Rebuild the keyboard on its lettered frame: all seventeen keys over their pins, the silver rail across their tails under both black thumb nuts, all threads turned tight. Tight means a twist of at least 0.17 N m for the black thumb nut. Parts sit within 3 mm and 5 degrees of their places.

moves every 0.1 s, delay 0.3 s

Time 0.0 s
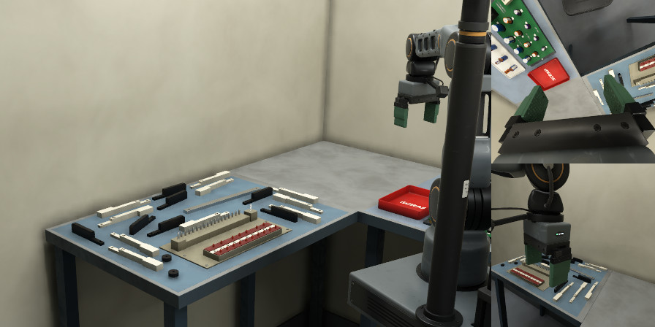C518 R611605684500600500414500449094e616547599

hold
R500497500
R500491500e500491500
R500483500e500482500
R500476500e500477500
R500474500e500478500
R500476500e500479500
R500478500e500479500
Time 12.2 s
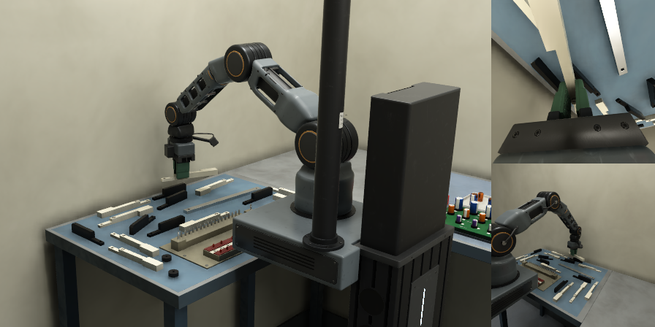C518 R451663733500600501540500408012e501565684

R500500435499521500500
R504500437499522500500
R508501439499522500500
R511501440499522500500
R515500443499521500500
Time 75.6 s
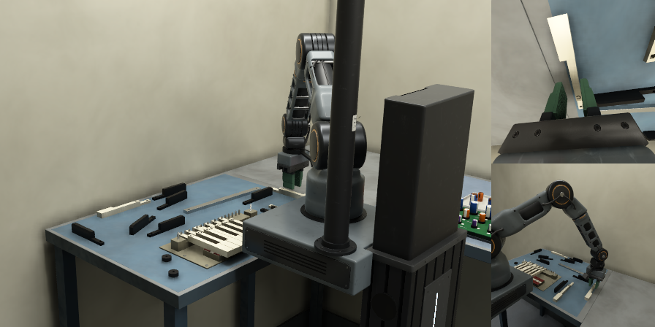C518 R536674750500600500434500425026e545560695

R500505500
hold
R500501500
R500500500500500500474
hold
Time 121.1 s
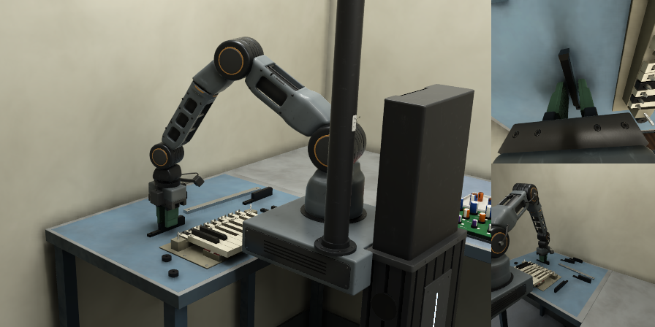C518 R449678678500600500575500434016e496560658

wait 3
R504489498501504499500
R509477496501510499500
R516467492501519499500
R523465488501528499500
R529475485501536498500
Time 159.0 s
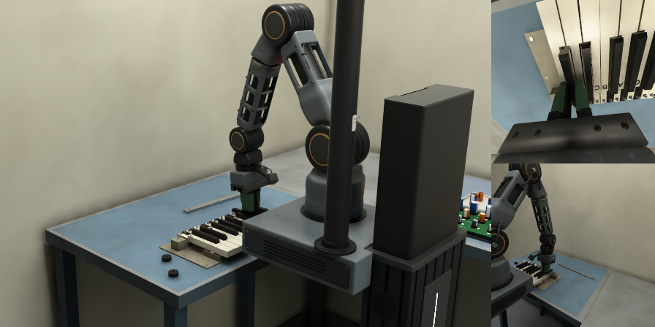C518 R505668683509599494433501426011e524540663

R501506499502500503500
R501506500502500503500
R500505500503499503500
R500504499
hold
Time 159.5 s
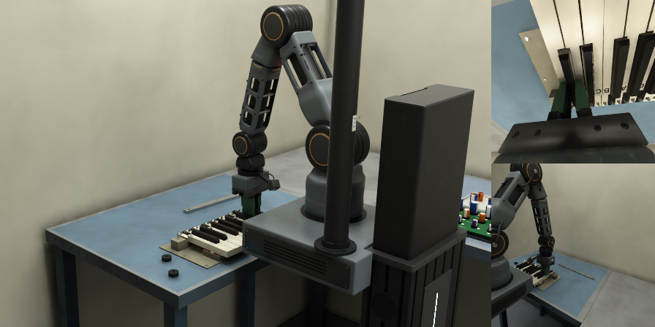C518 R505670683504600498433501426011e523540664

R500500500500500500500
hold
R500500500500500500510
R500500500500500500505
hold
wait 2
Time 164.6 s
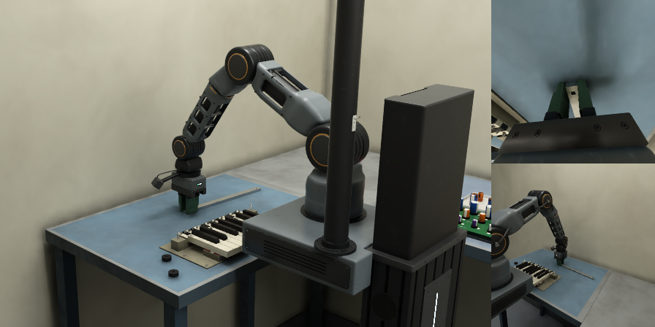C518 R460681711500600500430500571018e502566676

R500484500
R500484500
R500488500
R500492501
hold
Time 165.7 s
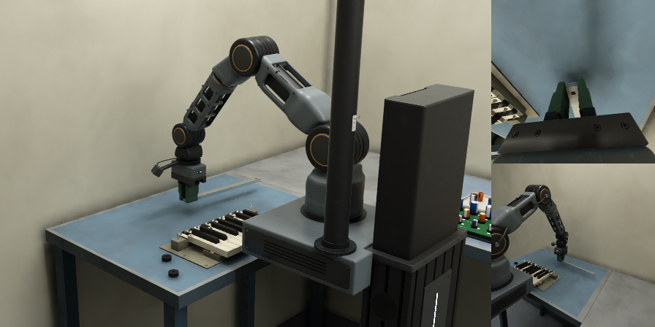C518 R460672711500600500430500571018e505561674

R488478446501498499500
R490482439
R494490436500498499500
R497496437500498499500
R501500438500498499500
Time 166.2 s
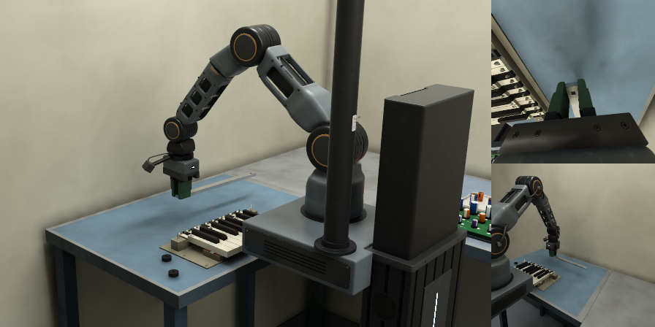C518 R455663693500600501429499570018e505551662

R505502440500498499500
R508507447501498499500
R509512456
R507513469500499499500
R506512481
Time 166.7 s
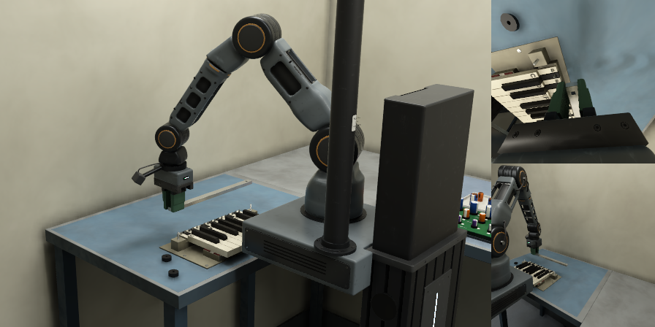C518 R455661660501600502426500568018e506544645

R503507492
hold
R500500500
hold
hold
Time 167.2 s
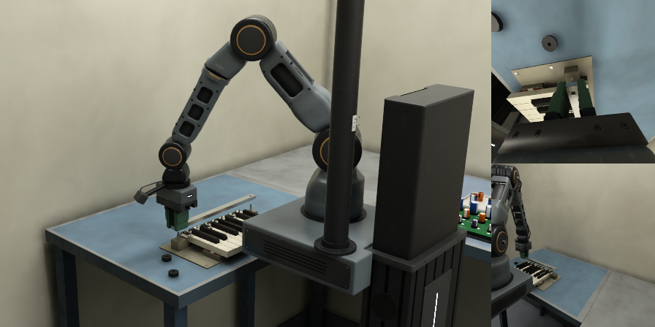C518 R459666646502600502425500567018e504545639

R501502500
R501504500
R501505500
R500505501
R500505501
R500505500
R501505500
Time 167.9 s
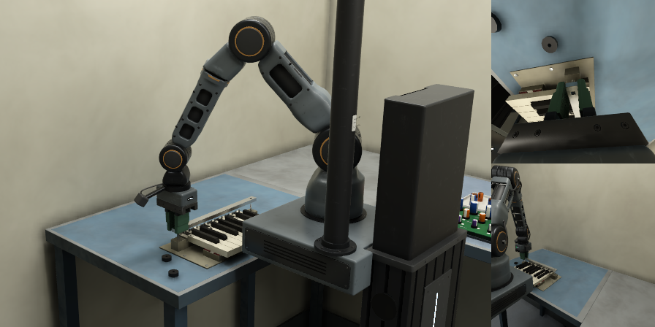C518 R459668646502600502425500567018e503546639

R501505500
R500505500
R500504500
R500505500
R500505500499500500500
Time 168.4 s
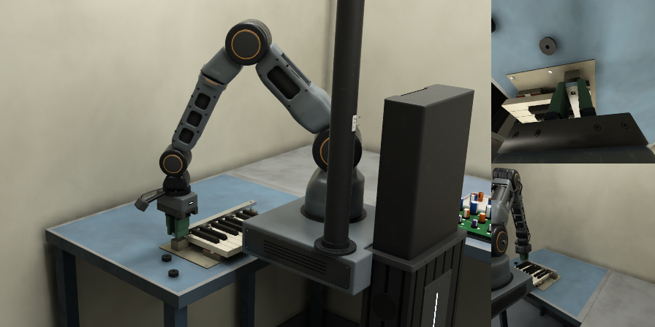C518 R459671646502600502425500566018e501548639

R500504501
R500501501
hold
hold
R501500500500500500510
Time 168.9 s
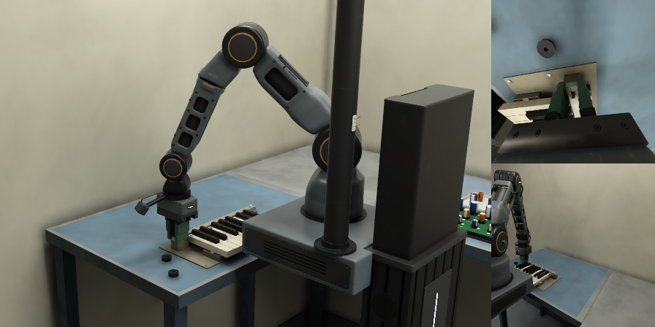C518 R459673646501600501425500566018e499549640

R501500500500500500508
R500500500
hold
hold
hold
hold
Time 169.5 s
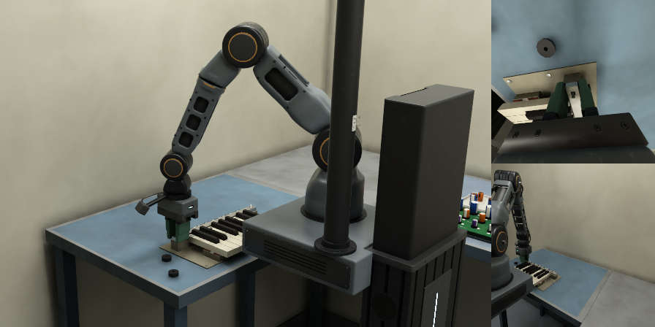C518 R459673646501600501425500567026e499549640

hold
R500491498500495500500
R499482496500490500512
R499477492500481500500
R499479489500472500500
R498487486500464500500
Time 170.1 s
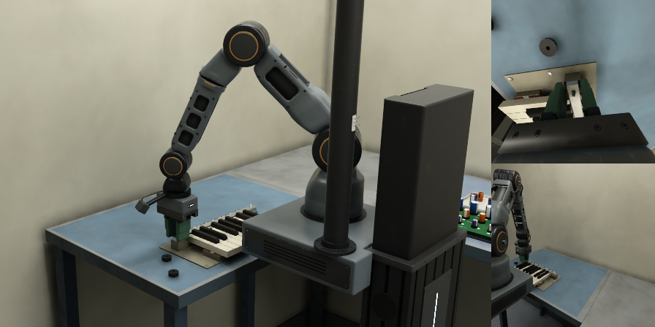C518 R459671645501600501422500563026e500548640

R497495484500459500500
R497500483500457500500
R498500482500457500500
R499500482500458500500
R499500483500457500500
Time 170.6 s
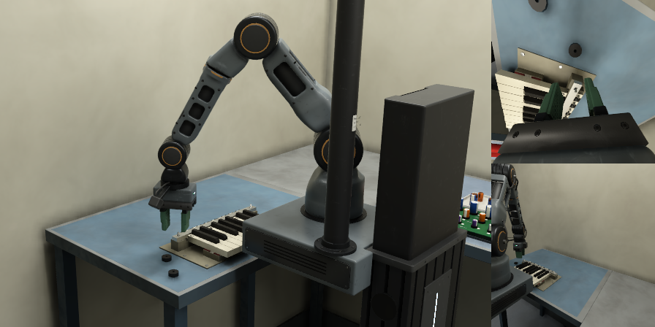C518 R458664639500600501400500509038e505544636

R499500483500457500500
R499500482500457500500
R500500482500457500500
R500500483500457499500
R501500483500457499500
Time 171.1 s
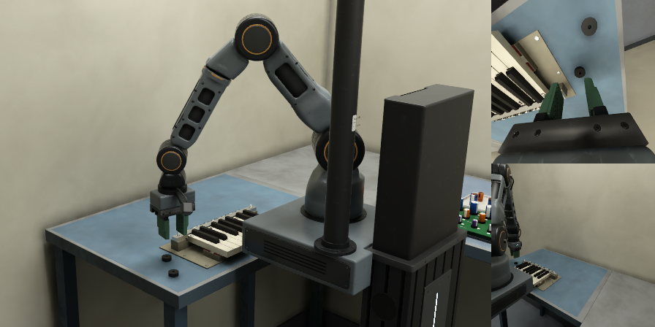C518 R458664629499600501423500436038e505543631

R501500483499457500500
R501500483499458500500
R501500483500458500500
R502500482500457500500
R502502483500457500500
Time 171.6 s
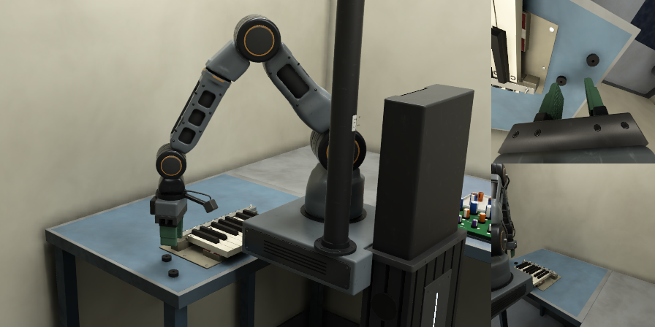C518 R458664620499600500491500400038e505544626

R502511485500462500500
R502521487500467500500
R502526490500476500500
R501524494500485500500
R501515498
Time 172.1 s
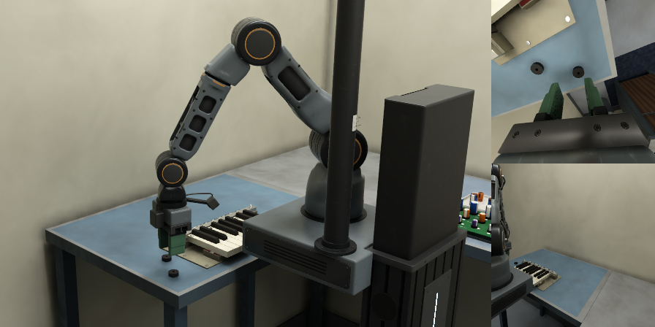C518 R459667612500600500561500420038e505545622

R500505500500498500500
R500500500
hold
R500501500
R501508501
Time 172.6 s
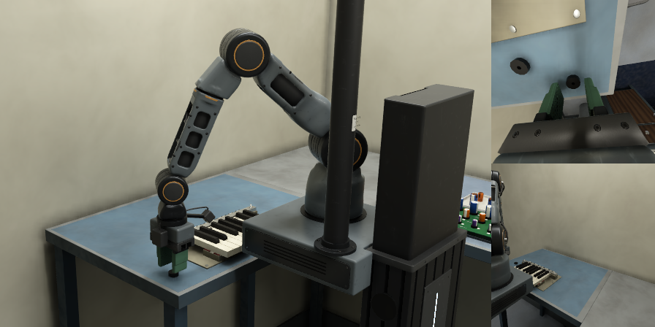C518 R460675609500600500575500434038e499550619

R502514502
R502514501
R501509500
R500504500
hold
hold
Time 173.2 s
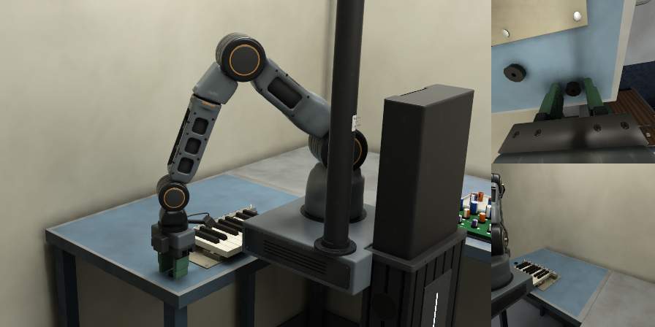C518 R460680610500600500575500434038e496553619

R501500500500500500462
hold
R500500500
hold
hold
hold
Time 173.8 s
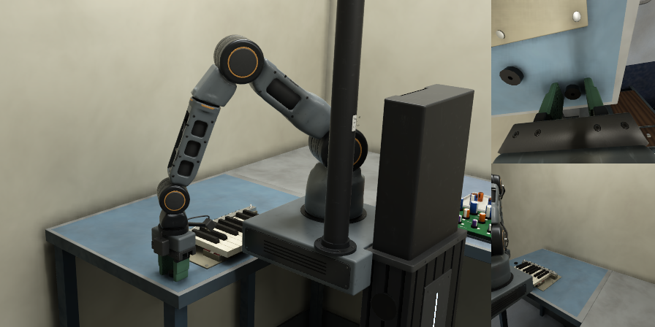C518 R461681610500600500575500434035e496554618

hold
hold
R500489503500497500500
R499477506501492500500
R498466511501484500500
R498462516500477500500
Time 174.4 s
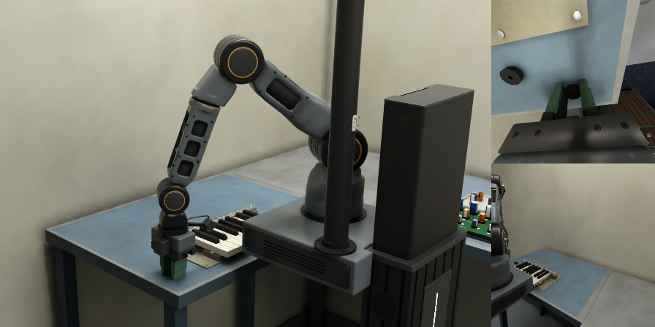C518 R461681610500600500575500434024e496554618

R498472521500470500500
R498487524500466500500
R497497525500465499500
R498499525501464500500
R499500525501464500500
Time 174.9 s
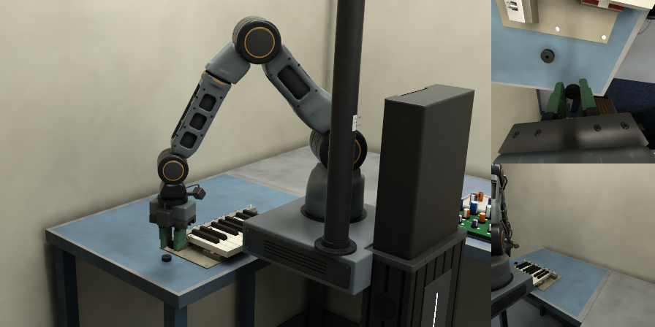C518 R459666616499600500592501462024e505544624

R500500525500464500500
R500500525500464500500
R501500525501464500500
R502500524501464500500
R502500524500465500500
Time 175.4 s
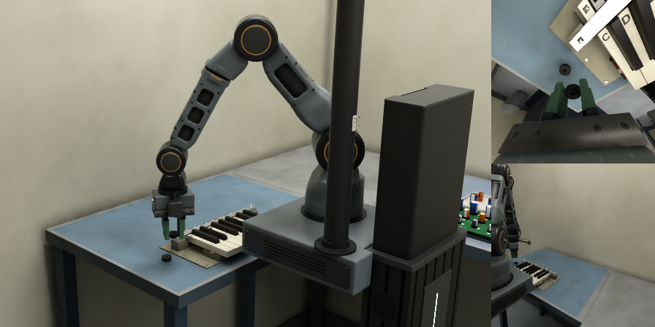C518 R458665631500600499595500532024e505544631

R502502522500468500500
R503504519500473500500
R502505514500480500500
R501504508500487500500
R501502504
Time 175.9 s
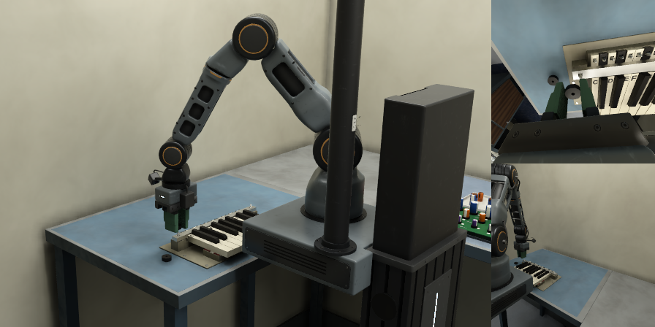C518 R459665643500600500559500581024e505544637

R501501501501498500500
R500500500
hold
hold
R500502500
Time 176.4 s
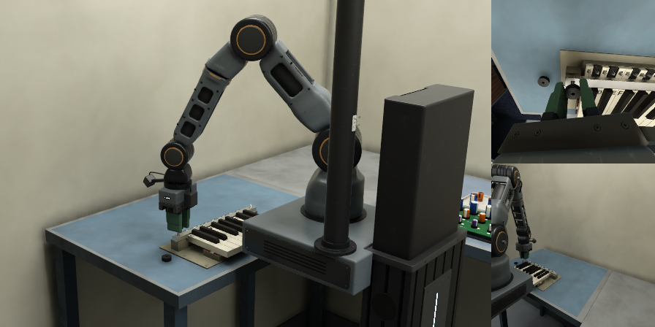C518 R460667646500600500545499589024e504545640

R501504500
R500505500
R500504500
R500504500
R500504500
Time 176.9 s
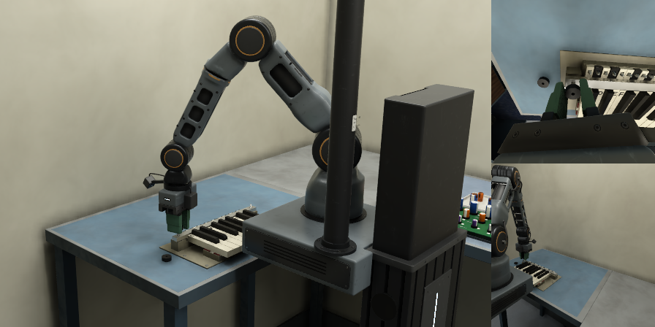C518 R460668646501600500545499589024e503545639

R500505501
R500504501
R500503500
hold
hold
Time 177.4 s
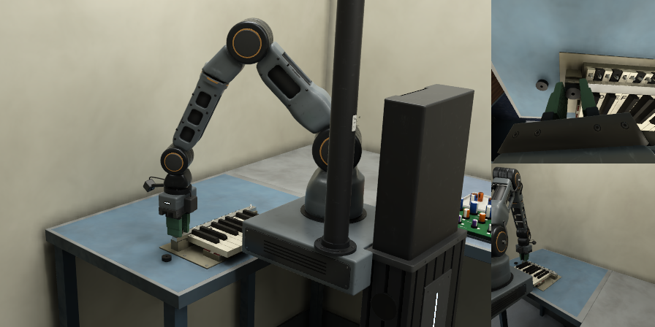C518 R459670646500600500545500589024e502547640

R500502500500508500500
R500502500500519500500
R500502500500536501500
R500502500500550501500
R500502500500558500500
R500502500499560500500
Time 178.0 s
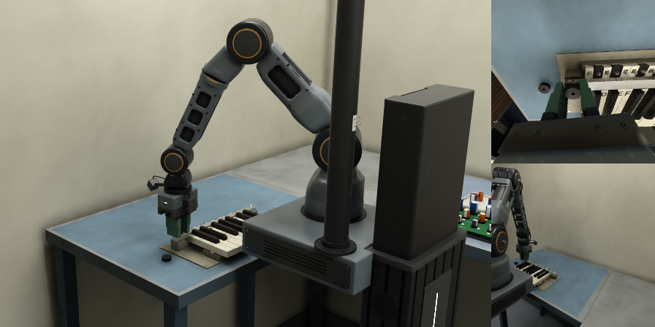C518 R459670646500600500561499579024e502547640

R500502500499560501500
R500502500500559501500
R499502500500559500500
R499502500500559500500
R499502500500560501500
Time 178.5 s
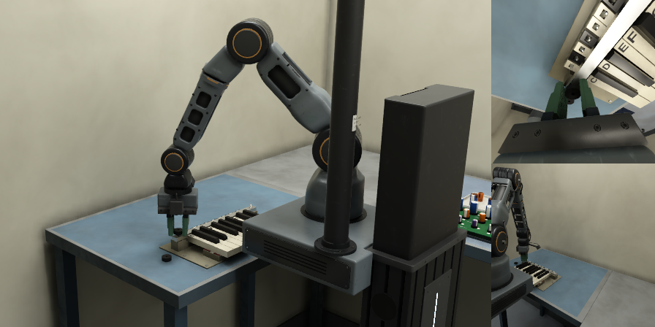C518 R459670646500600500599500488024e502547640

R499502501500560501500
R499502501500560501500
R499502501500560501500
R499502501499560501500
R500502501499559501500
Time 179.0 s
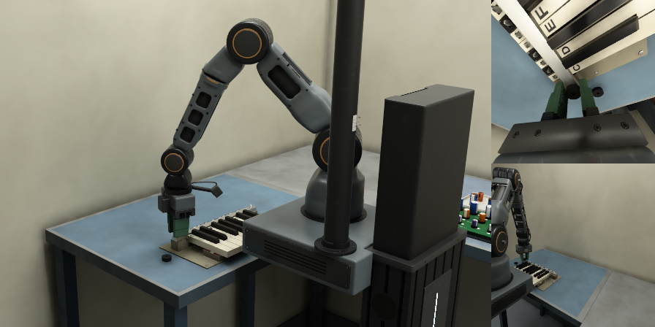C518 R459670646500600501538501407024e502547640

R500502501500559501500
R500502501500557500500
R500502501500544500500
R500502501500530501500
R500502501500522501500
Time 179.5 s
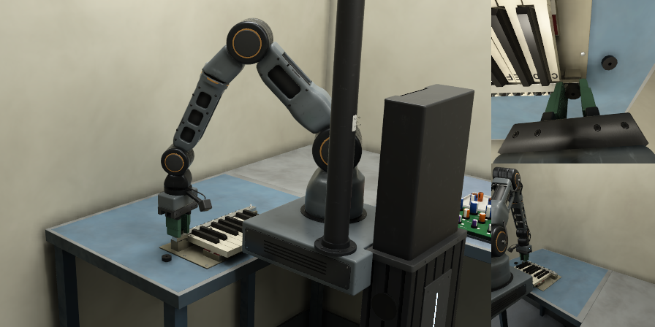C518 R459670646500600501437501422024e502547640

R500502501500520500500
R500502501500520500500
R500502501500523500500
R500502501500536500500
R500502501500550501500
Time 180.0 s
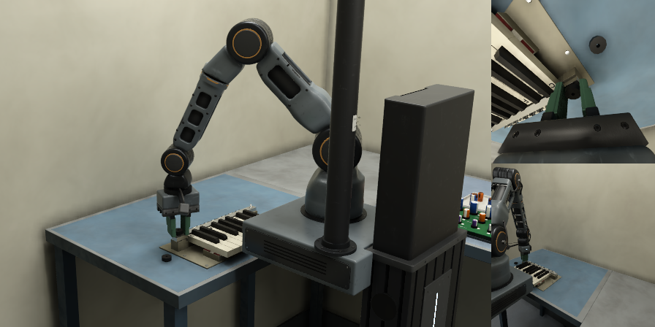C518 R459670646500600501407500462024e502547640

R500502501500558501500
R500502501500560501500
R500502501500560501500
R500502500500559501500
R500501500500559501500
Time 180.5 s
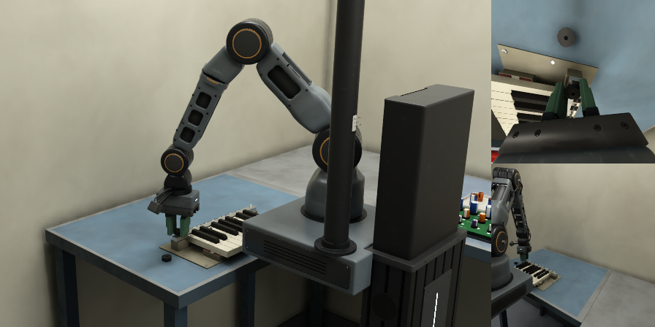C518 R459670646500600501408500539024e502547640

R500501500500556501500
R500501500500536501500
R500501500500514500500
hold
hold
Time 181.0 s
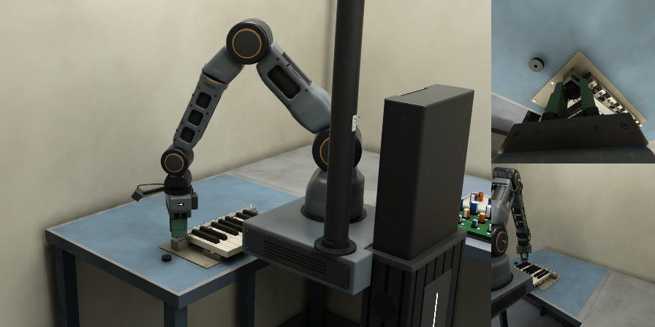C518 R460670646500600501484499599024e502547640

R500501501500500500510
R500501501500498500509
R500501501500493500500
R500501500500484500500
R500501500500468500500
R500500500500452500500
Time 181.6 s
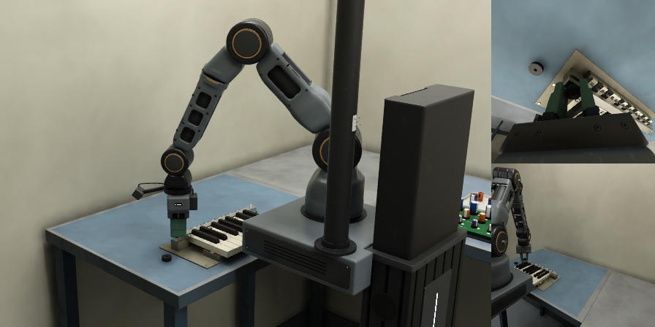C518 R460670646500600501487499599024e502547640

R500500501500445500500
R500500501500444500500
R500500500501443499500
R500500500501443499500
R500500500500443500500
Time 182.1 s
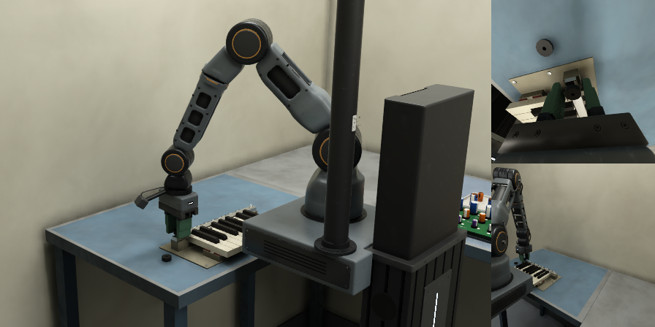C518 R459671646500600501425500566033e502547640

R500500500500443500500
R500500500500443500500
R499500500500444499500
R499500501500443499500
R500500500501443500500
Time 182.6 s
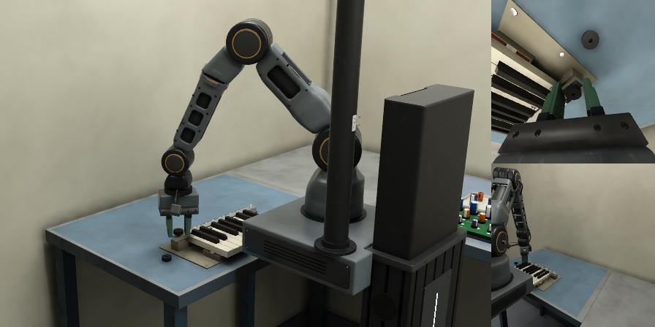C518 R459671646500600501405500468033e502547640

R500500500501443500500
R500500499500443500500
R500500500500443499500
R500500500500443500500
R500500500500443500500
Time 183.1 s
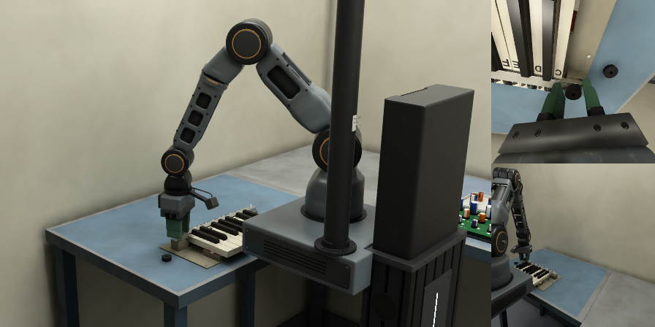C518 R459671646500600501478501402033e502547640

R500500500501444500500
R500500500501443500500
R500500499500443499500
R501500500500443499500
R501500500500443500500
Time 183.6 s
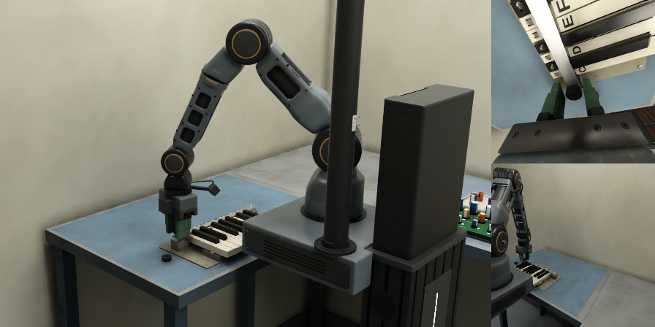C518 R459671646499600501572501431033e502547640

R501500500500443500500
R500500500501443500500
R499500501501443500500
R500500500500447500486
R500500500500466500500
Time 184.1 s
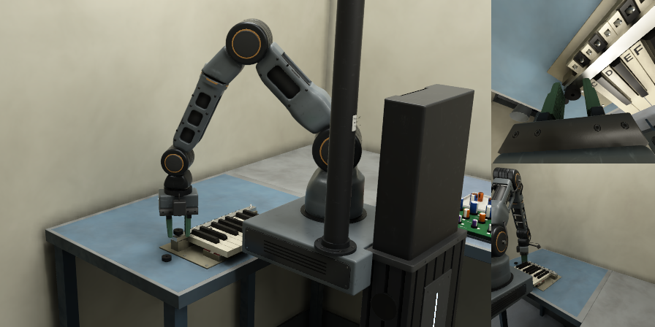C518 R460671646500600500596500527033e501547640

R500500500500489500500
R500500500500507500500
R500500500500519500500
R500500500500536500500
R500500500500552500493
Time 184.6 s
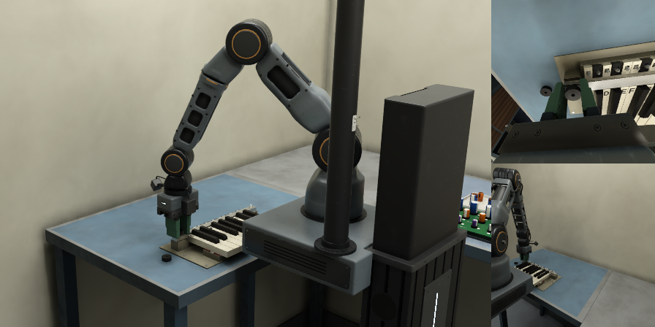C518 R459671646500600500565500576024e501547640

R500500500500560501504
R500500500500561501500
R500500500500561501500
R500500500499562501500
R500500500499562501500
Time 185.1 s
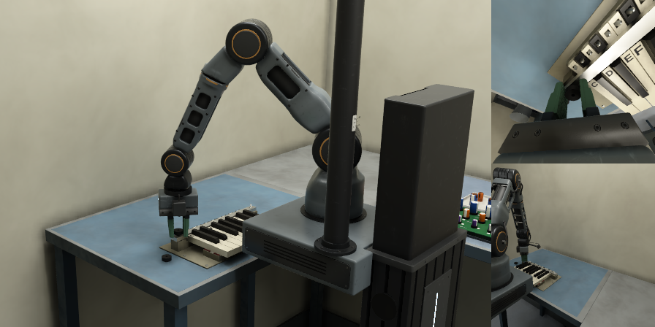C518 R459671646500600501600500506024e501547640

R500500500500562500500
R500500500500561500500
R500500500500561501500
R500500500499561501500
R500500500499561501500
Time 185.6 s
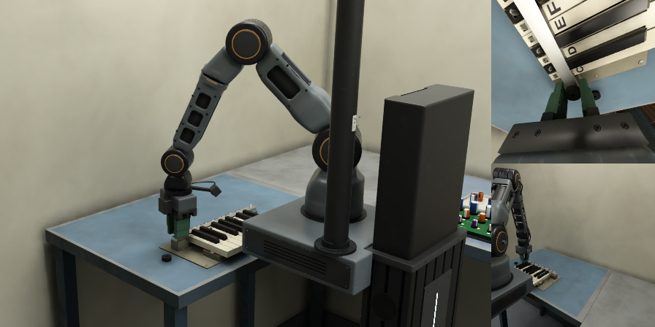C518 R459671646500600501549501413024e501547640

R500500500499561500500
R500500500499561500500
R500500500500562500500
R500500500500561501500
R500500500500561501500
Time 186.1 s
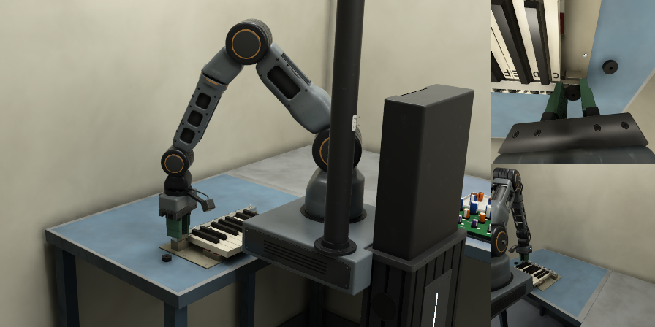C518 R459671646500600501444501417024e501547640

R500499500499561501500
R500499500499562501500
R500499501500562501500
R500499501500561500500
R500499501500561500500
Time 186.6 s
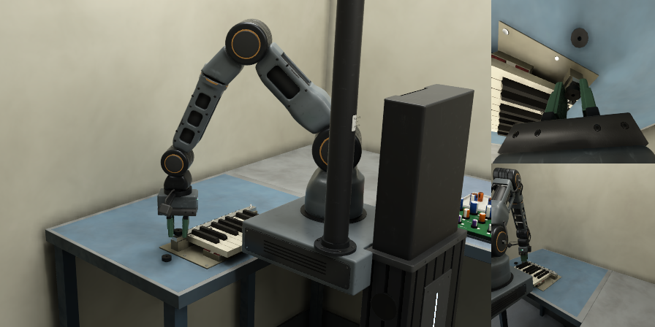C518 R459671646500600500401500513024e501547640

R500499500500561501500
R500499500500557501500
R500499500500537500500
R500499500500515500500
hold
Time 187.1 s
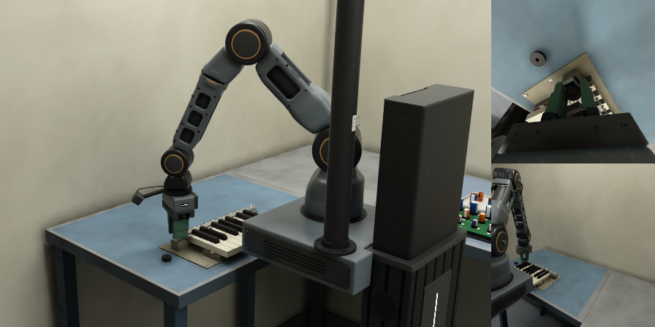C518 R459671646500600501468499595024e501547640

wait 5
R500498501
hold
hold
R500500500
hold
hold
hold
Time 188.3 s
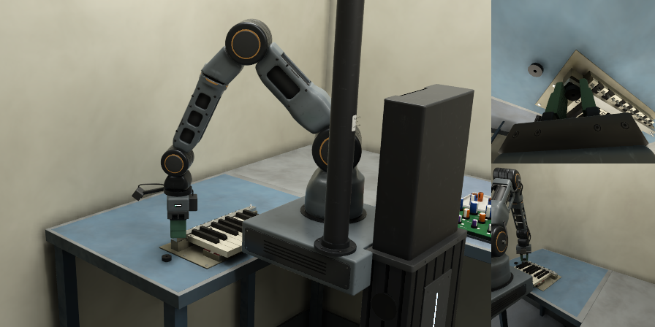C518 R459671646500600501490499599024e501547640

R500499500500499500510
R500498500500498500508
R500498500500493500500
R500498500500484500500
R500499500500467500500
R500500501500453500500
R500500501500445500500
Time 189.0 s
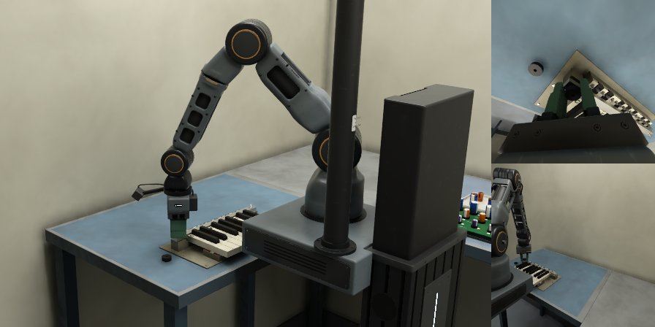C518 R459671646500600501485499599030e502547640

R501500500501444500500
R500500500501443499500
R500500500500443499500
R500501500500443499500
R501500500500443500500
